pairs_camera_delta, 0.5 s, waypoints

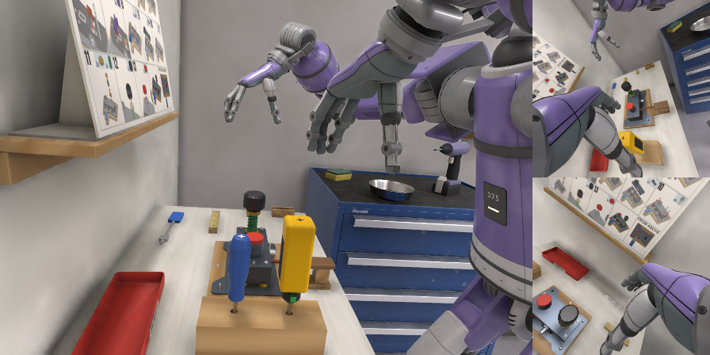R -30 -144 795, -5 98 19, -97 0 -25, 96, tips 15 -12 123, 21 106 124, 4 106 125, -13 107 122. L 119 -32 431, -8 96 26, 48 27 -83, 96, tips 15 12 123, 21 -106 124, 4 -106 125, -13 -107 122. Base. Camera 403, 9 -96 -26

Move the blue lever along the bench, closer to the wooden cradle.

R: position x=-48 y=+40 z=+14 rotation rx=+0.5 ry=+2.6 rz=+0.3 | L: position x=+0 y=+0 z=+0
